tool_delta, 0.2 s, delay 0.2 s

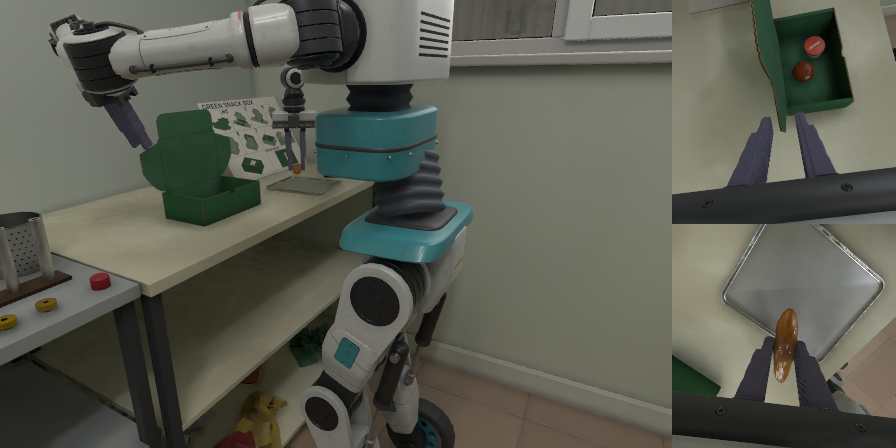R -125 279 1341, 0 100 0, 100 0 3, 27. L -468 155 1051, 20 88 42, 87 3 -50, 30. Base. Camera 1143, 0 33 94, 100 1 0

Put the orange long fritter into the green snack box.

R470442490501500465499 L500500500500500500500 B500500500
